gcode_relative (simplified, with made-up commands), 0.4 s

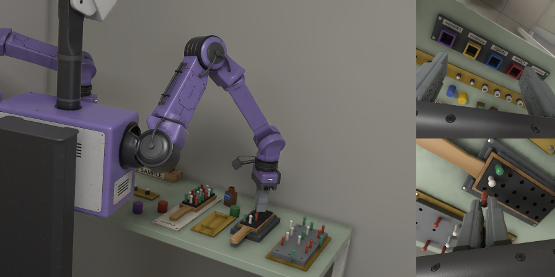R 373 -473 100, 0 0 -100, 86 52 0, 9. L 338 121 232, 0 0 -100, -13 99 0, 94. Base. Camera -1308 -760 847, 92 26 -31, 30 -95 10

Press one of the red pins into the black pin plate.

T1 G91 G1 X0.4 Y-0.1 Z-12.0 A0.0 B0.0 C0.0 S0.0
